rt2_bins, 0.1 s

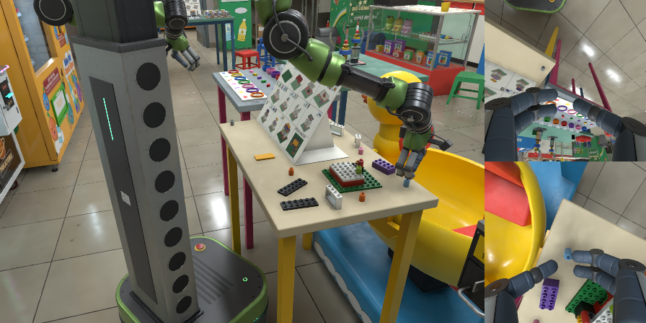R 386 -564 37, 0 0 -100, -100 2 0, 19, tips 0 -19 129, 12 17 131, -12 18 131. L 272 239 243, 42 4 -91, -1 100 4, 20, tips 0 19 130, 12 -18 131, -12 -18 131. Base. Camera -543 -845 542, 62 63 -46, 70 -71 -3

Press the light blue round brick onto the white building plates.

0 128 128 123 128 128 128 216 128 128 128 128 128 128 128 128 128 128 128 128 128 128 128 214 128 128 128 128 128 128 128 128 128 128 128 128
